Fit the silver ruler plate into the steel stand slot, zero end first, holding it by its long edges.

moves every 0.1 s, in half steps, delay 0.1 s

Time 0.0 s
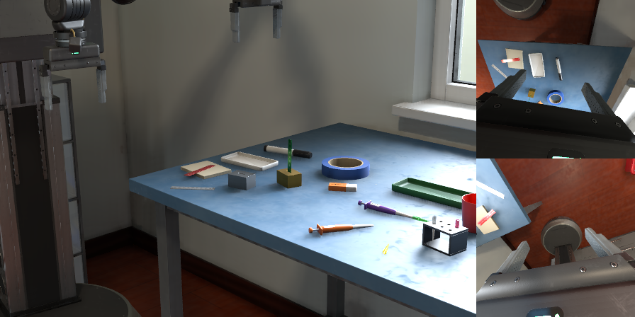C517 R410587641500600500415500447110e364473635 L511562712500600500585500553110e496471770

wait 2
L504500505497500500500
L510504510494502502500
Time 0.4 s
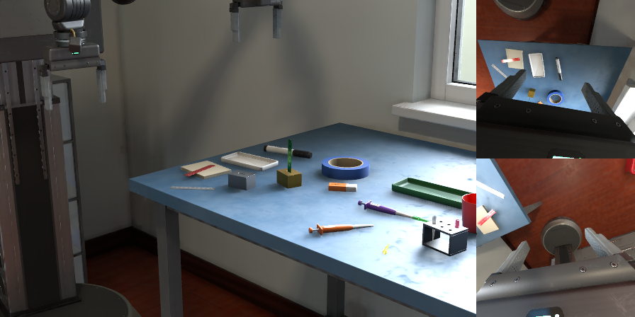C517 R410587641500600500415500447110e364473635 L511562712500600500585500553110e496471770

L516508518490504503500
L522514523487508502500
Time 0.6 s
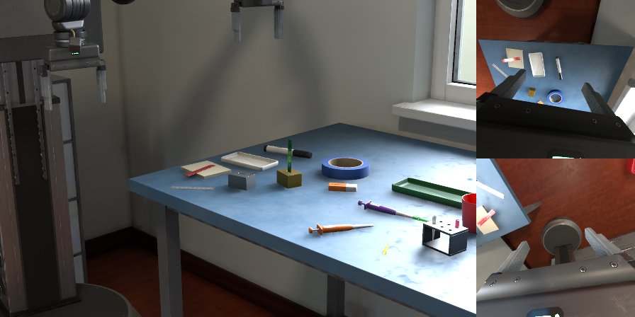C517 R410587641500600500415500447110e364473635 L512563713499600497585502552110e497472772

L526520528481510501500
L524528529477512502500
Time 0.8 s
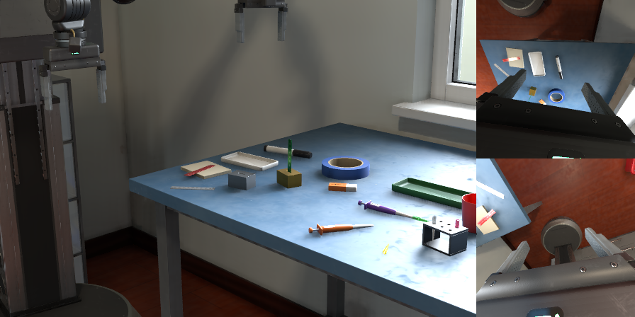C517 R411587641500600500415500447110e364473635 L515564716498600492587505550110e498475777

L520536527474514505500
L514546519472518503500
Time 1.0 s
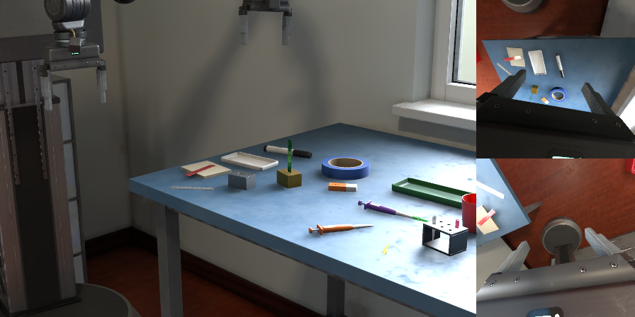C517 R410587641500600500415500447110e364473635 L517567719497599484589510545110e499481785

L509558508470522503500
L500568493467524502500
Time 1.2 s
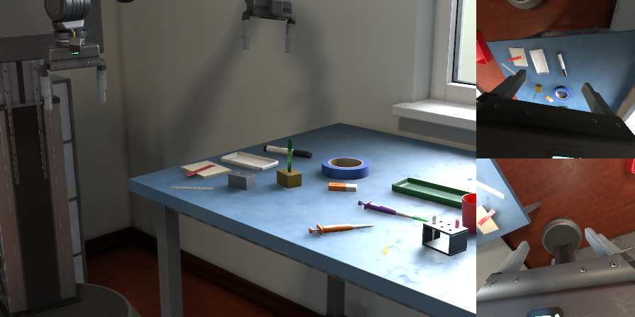C517 R410587641500600500415500447110e364473635 L518572721494597475591516538110e501490794

L487574475466528500500
L475576456464532499500
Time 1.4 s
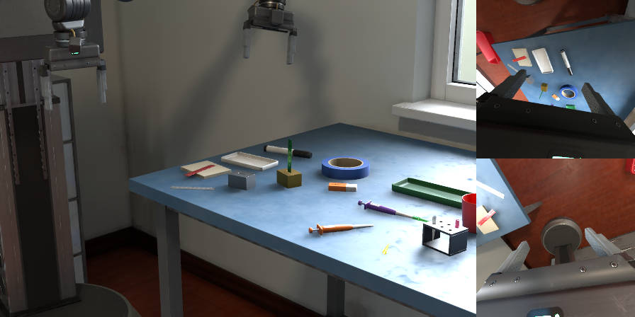C517 R410587641500600500415500447110e364473635 L518579720490593464594520528110e502502800

Re499500498 L462574438463536497500e509638513
L451568420462536496500e511646492
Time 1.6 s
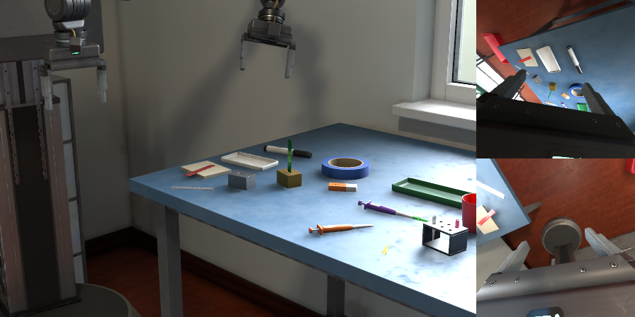C517 R411587641500600500415500447110e364473635 L515586715486588455596523514110e503515804

L442558404464538494500e509638471
L435546394464538492500
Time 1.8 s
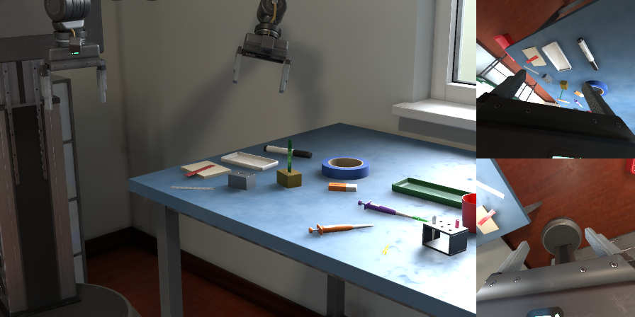C517 R411587641500600500415500447110e364473635 L510593707481582446598522499110e504529804

L429534391466538491500
L425522394467536489500e501598437
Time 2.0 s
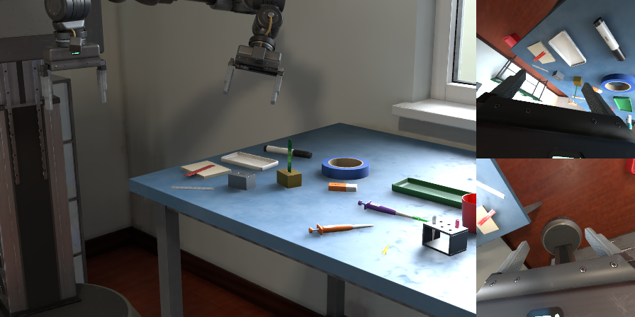C517 R411587641500600500415500447110e364473635 L504598696475575439597518483110e505542799

L425510399470532490500e500580436
L432504411474528489500e499562438
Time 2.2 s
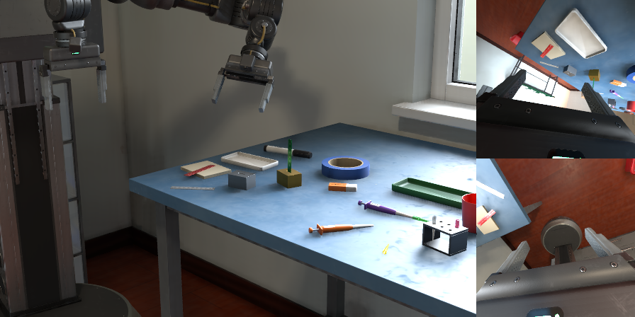C517 R411587641500600500415500447110e364473635 L496599686470570435594512469110e505553793

L440498425478524491500e498550444
L453496443482520493500
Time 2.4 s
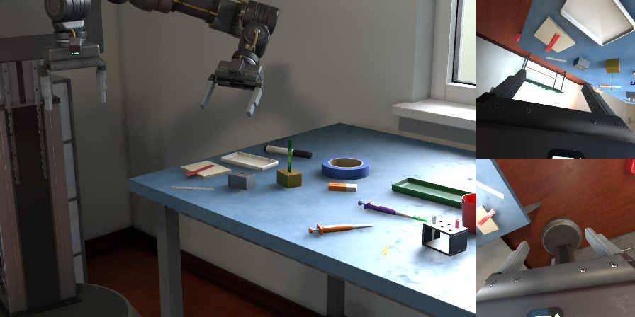C517 R410587641500600500415500447110e364473635 L490600677466565432591506460110e505559786

L466494460488514494500
L480498480
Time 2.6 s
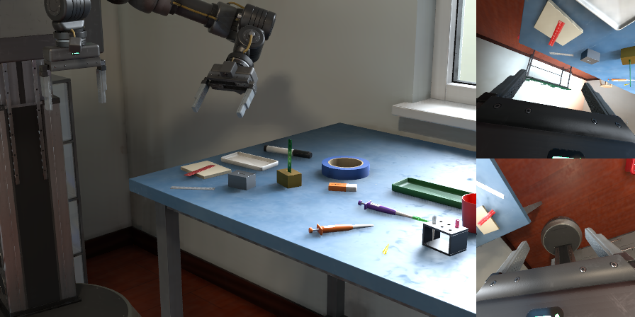C517 R411587641500600500415500447110e364473635 L485599672463562431589502454110e505563781

L492498493497502500500
hold
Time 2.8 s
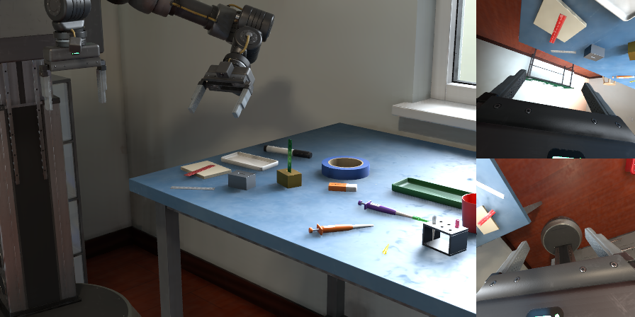C517 R411587641500600500415500447110e364473635 L483599670463562431588500452110e505565779

hold
hold
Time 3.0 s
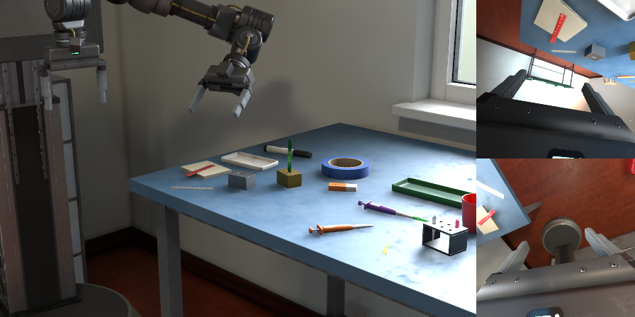C517 R411587641500600500415500447110e364473635 L483599670462561430588500452110e505565779

L498500497497506492500
L496500495495512484500
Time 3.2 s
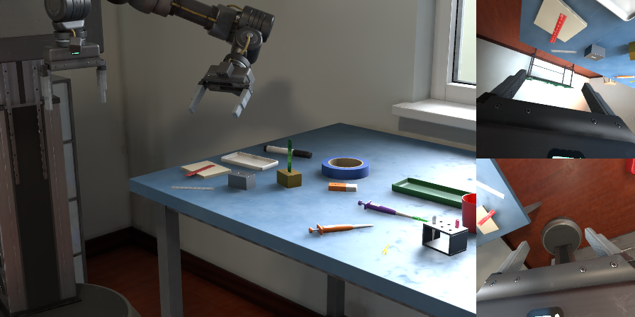C517 R411587641500600500415500447110e364473635 L484599670462561430588500452110e505565779

L496502491491522472500
L496504488488532464496
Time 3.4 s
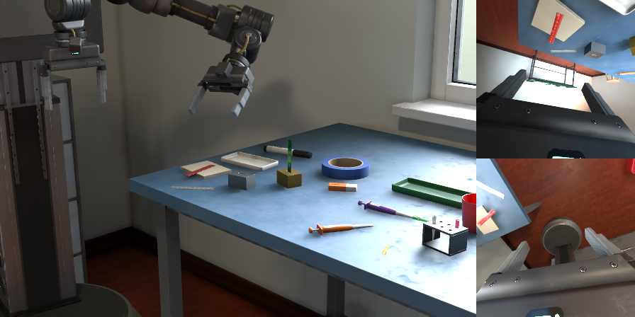C517 R411587641500600500415500447110e364473635 L483599669463562431585493448110e505565778

L494506485486542453500
L494506482482548446492
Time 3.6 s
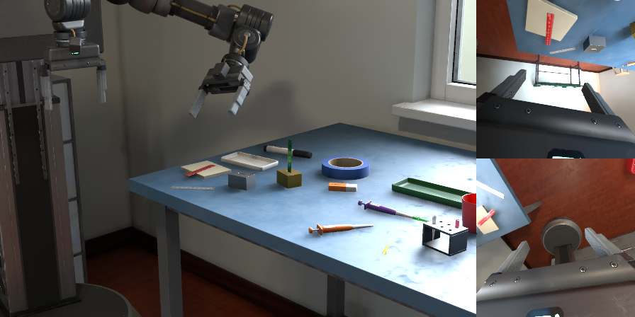C517 R410587641500600500415500447110e364473635 L483600668463564433576479438110e505565776

L493506480483552443500
L493506480483554443495
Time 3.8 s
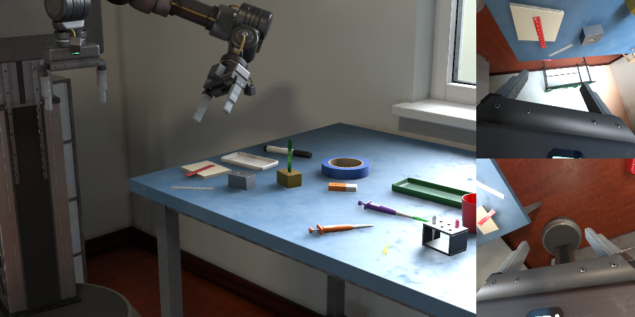C517 R411587641500600500415500447110e364473635 L482601666464567435559462429102e506565773

L493506480485556442500
L493508480486556443493
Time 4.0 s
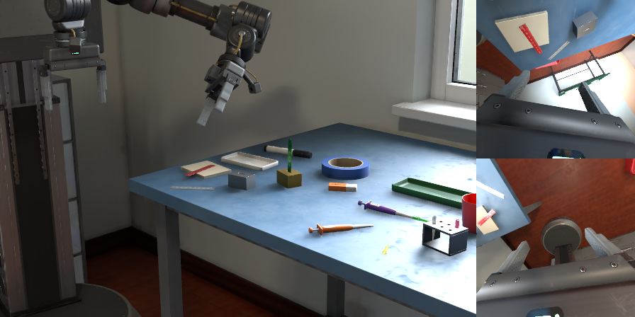C517 R410587641500600500415500447110e364473635 L482601664465570437536448422097e507564768

L493508480487558445500
L493508480488560447493
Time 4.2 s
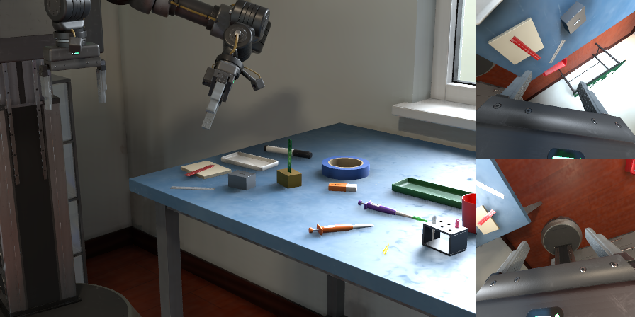C517 R411587641500600500415500447110e364473635 L481602662467573440510440421090e507563764

L493508480488562447500
L493510480489562448492e508472454
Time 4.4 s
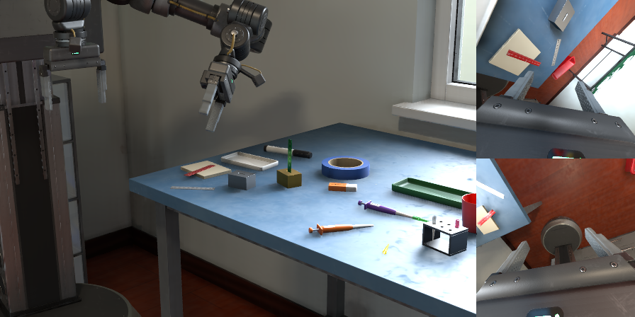C517 R411587641500600500415500447110e364473635 L480603660469577444482437424083e508563759

L493510480490562450500e509466451
L493508480493564453491e510458453
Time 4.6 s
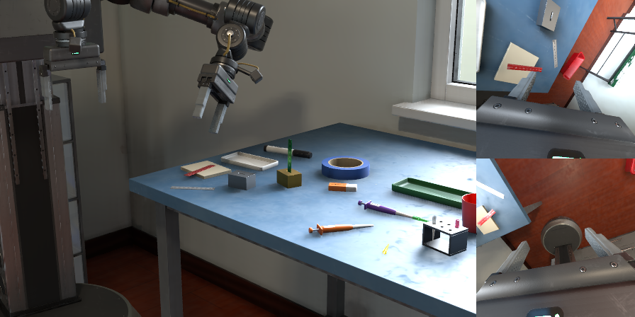C517 R411587641500600500415500447110e364473635 L480604658471580448455440433075e508561754

L491510482494566455500e505464446
L494510482494566455492e505458449
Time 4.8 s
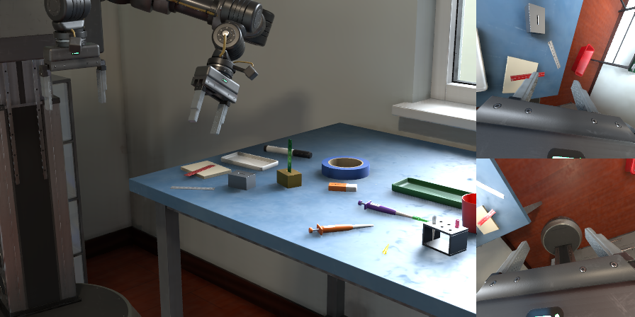C517 R410587641500600500415500447110e364473635 L479605656473583452433448447066e509557749

L493514480495568456500e502462449
L495512479498570457492e500454443
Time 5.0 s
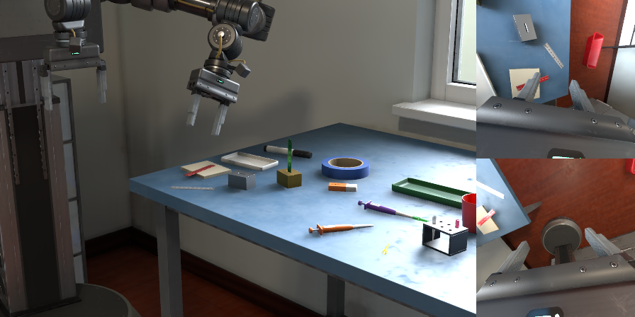C517 R411587641500600500415500447110e364473635 L478606655476586456416459466058e509553744

L493514480500570460500e495460439
L493512480500572460493e493454440
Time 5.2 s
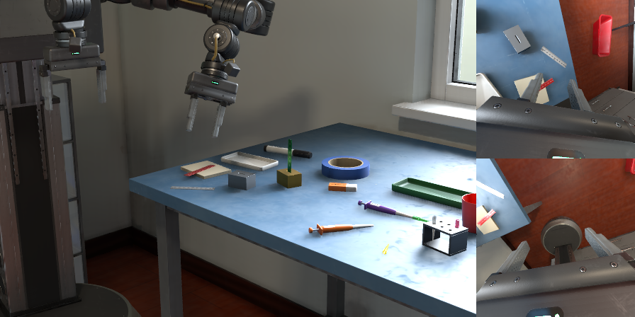C517 R411587641500600500415500447110e364474635 L478608653478589461405471488050e509549739

L493514480501572464500e489462441
L493514480502574466495e485464439
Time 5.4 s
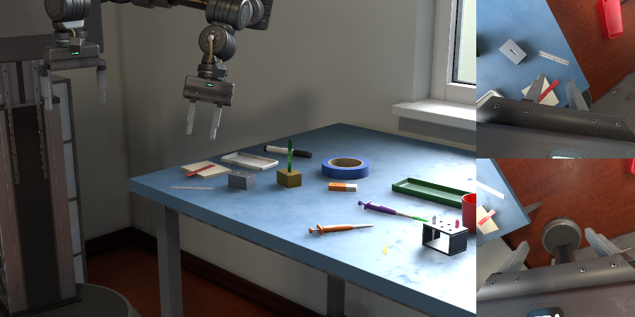C517 R411587641500600500415500447110e364473635 L477609651481592466402484512043e509545733

L493516480503574468500e480470435
L493518480505574469500e477466435
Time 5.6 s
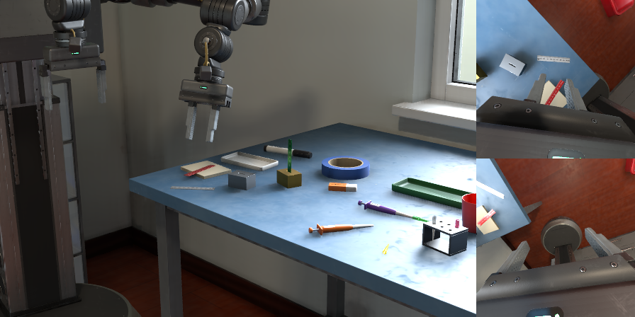C517 R410587641500600500415500447110e364473635 L476611649484594471407495536038e507541727

L493518480509576471500e471468430
L492520479510576473500e466466430
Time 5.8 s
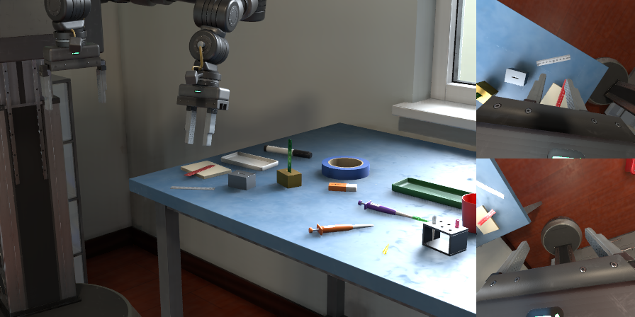C517 R411587641500600500415500447110e364473635 L476612647487596477419503558038e505538721

L493522478509578476500e462462428
L493526478511578477497e457468432
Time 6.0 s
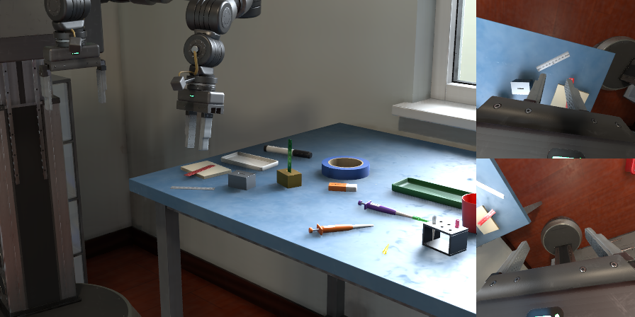C517 R411587641500600500415500447110e364473635 L475615645490598483437507578038e502535714

L493528478511576482500e453472426
L492534479513576483497e447476428
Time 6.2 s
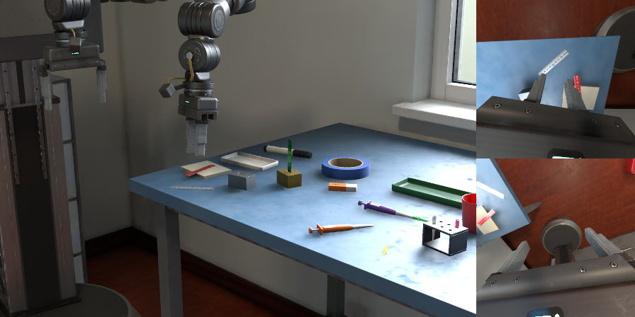C517 R410587641500600500415500447110e364473635 L474617642494599489460508591038e498531707

L495538479512570486500
L494542482510560490500
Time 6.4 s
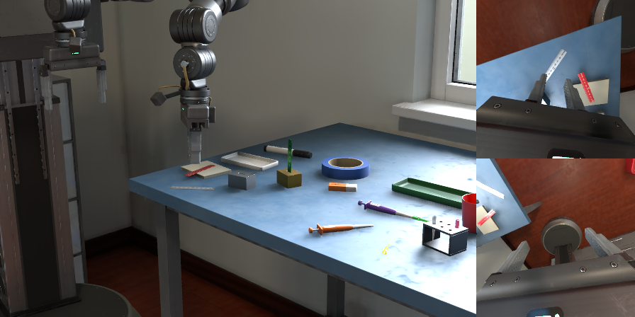C517 R410587641500600500415500447110e364473634 L474621640497600495485505599035e493529700

L496542488508542494500
L497538492505528496500
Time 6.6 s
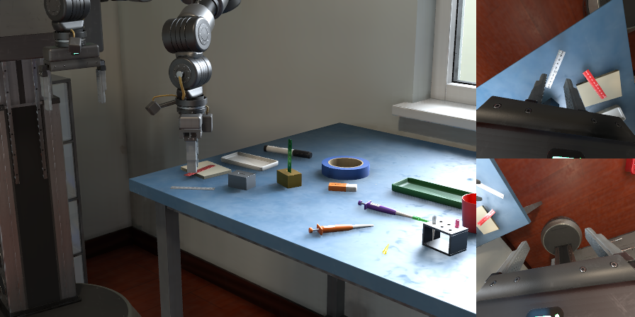C517 R410587641500600500415500447110e364473634 L473625638499600499505501600035e487529694

L499530496502516499500
L499520498
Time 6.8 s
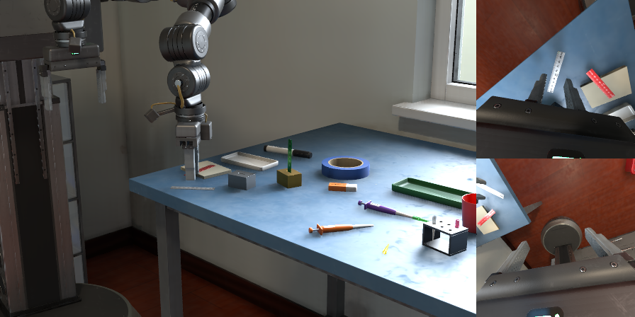C517 R410587641500600500415500447110e364473634 L473629638500600500513500599035e484531691

L498510501
hold
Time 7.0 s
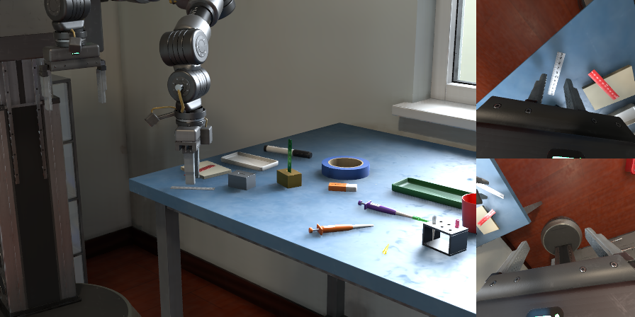C517 R411587641500600500415500447110e364473634 L473630638500600500514500599035e484532691

hold
L500500500
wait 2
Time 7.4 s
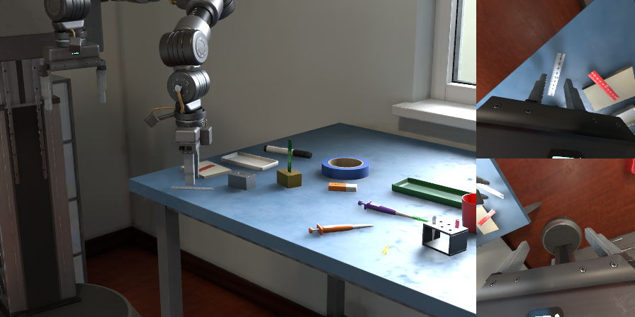C517 R410587641500600500415500447110e364473634 L473631638500600500514500599035e484533691

L500502500500500500490
L500506500
L499508498
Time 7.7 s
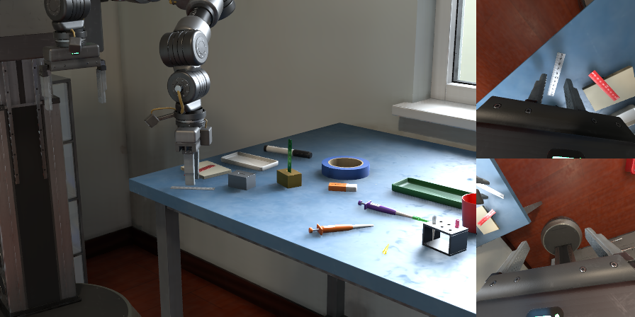C517 R410587641500600500415500447110e364473634 L473631638500600500514500599033e484533691

L499510498
L499510498
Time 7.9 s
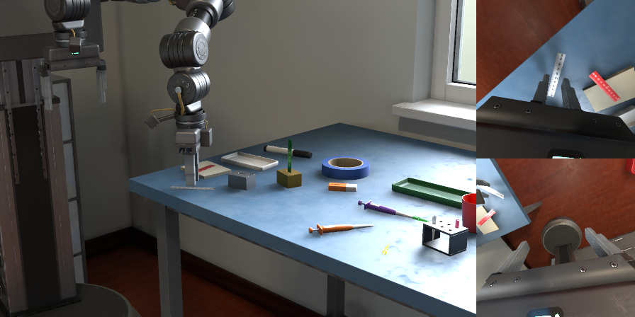C517 R410587641500600500415500447110e364473634 L473632638500600500514500599025e483534690

L500512500
L500510500
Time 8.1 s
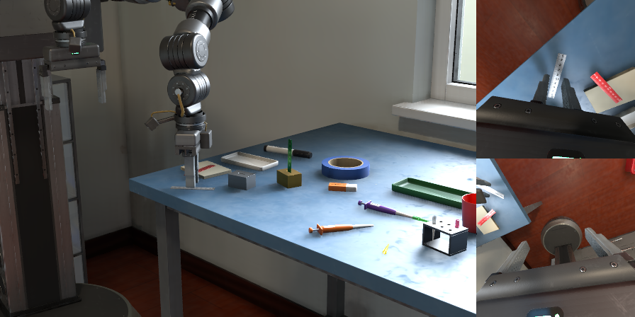C517 R410587641500600500415500447110e364473634 L473633637500600500514500599025e483534690

L500510500
L500508500499500498500
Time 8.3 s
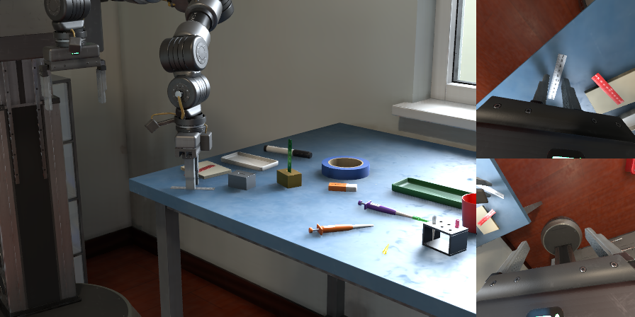C517 R410587641500600500415500447110e364473634 L473634637500600500514500599025e483535690

L500508500
L500500500500500500500
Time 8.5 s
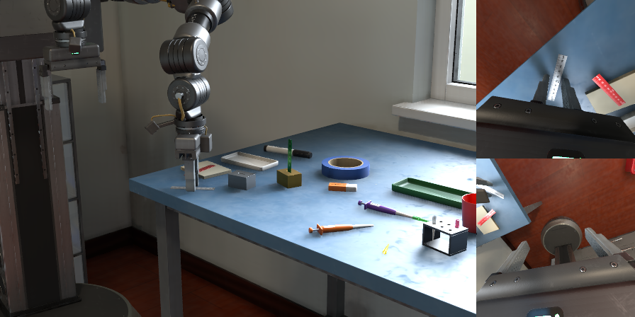C517 R410587641500600500415500447110e364473634 L473635637500600500514500599025e483536690

hold
hold
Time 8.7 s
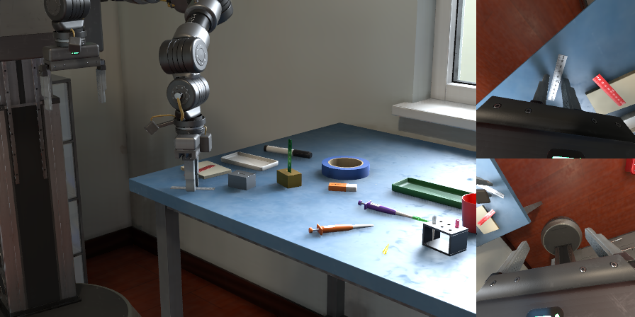C517 R410587641500600500415500447110e364473634 L473635637500600500514500599025e482536690

hold
hold
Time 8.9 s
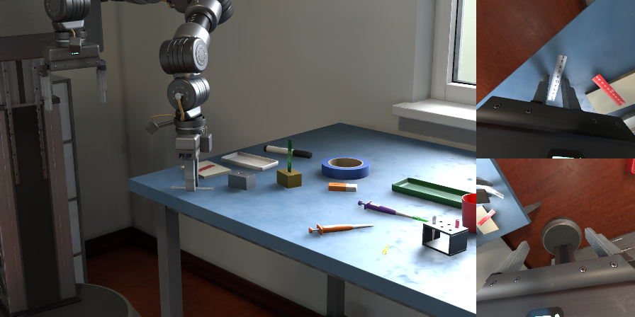C517 R410587641500600500415500447110e364473634 L473635637500600500514500599025e483536690

hold
L500500500500500500487
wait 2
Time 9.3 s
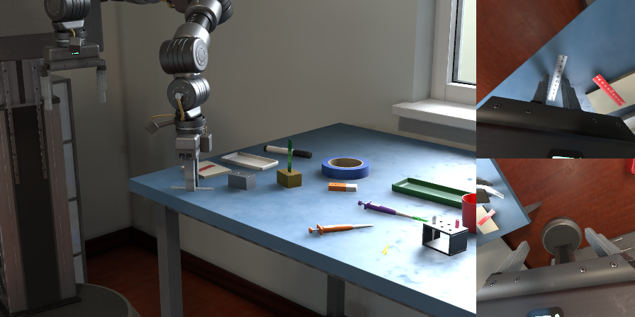C517 R410587641500600500415500447110e364473634 L473635637500600500514500599025e482536690

hold
hold
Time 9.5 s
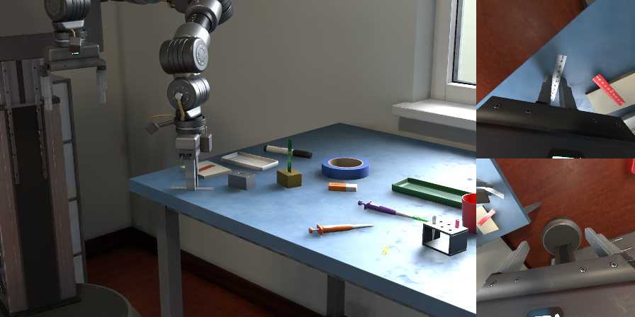C517 R410587641500600500415500447110e364473634 L473635637500600500514500599015e483536690

hold
L500502493500496500496
L498502484500492500500
L496502468
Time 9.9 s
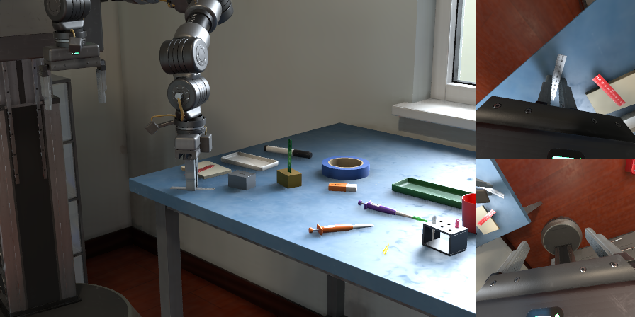C517 R410587641500600500415500447110e364473634 L473635637500600500514500599015e482536690

L494504455
L495504446
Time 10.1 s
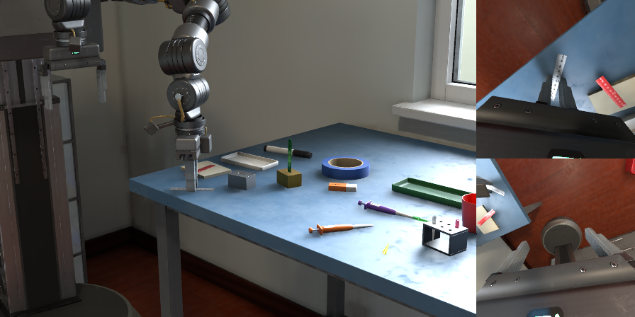C517 R410587641500600500415500447110e364473634 L472635635500600500511500599015e480536688

L494504445
L494504452
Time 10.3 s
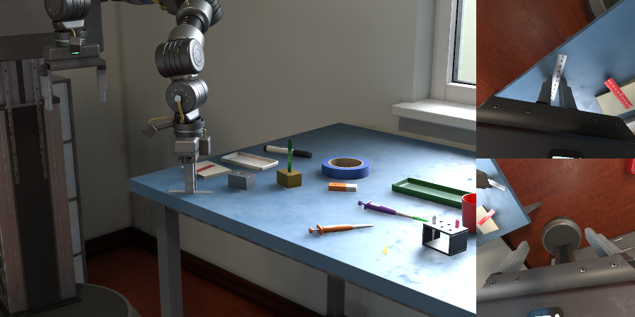C517 R410587641500600500415500447110e364473634 L472635630500600501511499599014e475537684

L494504465
L497504480
